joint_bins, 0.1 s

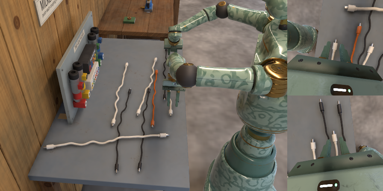R joints 96 31 -115 71 -133 90 -90, 593 -326 66, 13 -40 -91, -94 -33 1, 27. L joints 95 17 -112 89 -129 113 -39, 448 150 70, -12 41 -90, 96 27 -1, 29. Torso joints 355. Base. Camera 213 1181 983, 27 -72 -64, -93 -36 1

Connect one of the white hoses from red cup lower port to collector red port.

128 128 128 127 128 127 128 63 128 128 128 128 128 128 128 68 128 128 128 128
